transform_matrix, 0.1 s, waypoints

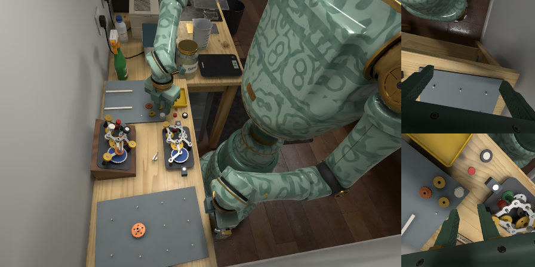R 391 -117 90, 1 1 -100, -74 67 0, 31. L 298 277 92, 0 1 -100, 9 100 1, 110. Base. Camera 449 394 731, -22 -50 -84, -97 23 12
right matrix: -0.669 -0.743 0.010 0.391 -0.743 0.670 0.011 -0.117 -0.015 0.000 -1.000 0.090; gripper: 0.031
left matrix: -0.996 0.092 0.005 0.298 0.092 0.996 0.008 0.277 -0.004 0.008 -1.000 0.092; gripper: 0.110
base: 0.000 0.000 0.000

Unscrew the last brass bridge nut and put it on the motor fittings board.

right matrix: -0.998 -0.065 0.013 0.389 -0.065 0.998 0.010 -0.084 -0.014 0.009 -1.000 0.097
left matrix: -0.996 0.092 0.005 0.298 0.092 0.996 0.007 0.278 -0.004 0.007 -1.000 0.092
